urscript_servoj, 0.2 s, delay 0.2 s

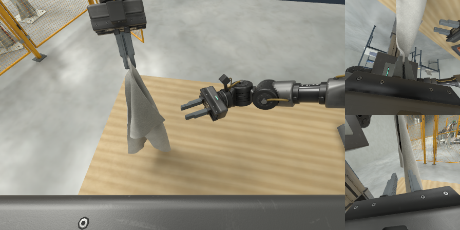R joints 73 38 -114 97 8 49 -120, 426 -47 350, -34 94 -4, 94 34 0, 29. L joints 125 10 -125 86 -68 81 -4, 428 98 552, -68 -18 -71, 26 -97 0, 3. Torso joints 939. Base. Head 0 58. Camera 119 0 821, 53 0 -85, 0 -100 0
servoj([1.2726, 0.6713, -1.9887, 1.6994, 0.1383, 0.8541, -2.1020]) # right
rq_move(188) # right
servoj([2.1774, 0.1669, -2.1734, 1.5054, -1.1871, 1.4100, -0.0708]) # left
rq_move(248) # left
set_torso([0.939])
set_base([0.000, 0.000, 0.0000])
set_head([-0.0017, 1.0123])

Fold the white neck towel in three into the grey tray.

servoj([1.2715, 0.6680, -1.9883, 1.7016, 0.1382, 0.8486, -2.1026]) # right
servoj([2.1786, 0.1651, -2.1762, 1.5053, -1.1861, 1.4123, -0.0738]) # left
rq_move(255) # left
set_base([0.000, 0.000, -0.0004])
